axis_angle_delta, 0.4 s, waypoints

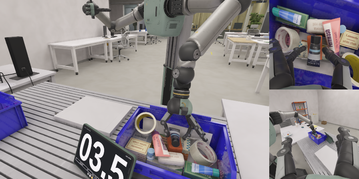R 502 -52 577, -16 99 -7, 99 16 -3, 126, tips 0 -75 145, 23 74 147, 0 74 147, -23 74 147. L 373 684 113, 18 24 -95, 83 -56 1, 46, tips 0 33 145, 23 -98 133, 0 -31 147, -23 -102 130. Camera 698 1044 510, -35 -84 -41, -92 38 1

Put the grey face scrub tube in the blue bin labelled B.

right position: 0.0 0.0 0.0; rotation: 0.71 -0.71 -0.05 0.1
left position: 0.0 0.0 1.2; thumb: 0.0 0.0 0.0; index: 0.0 -0.4 -0.4; middle: 0.0 0.1 0.0; ring: 0.0 0.0 0.0
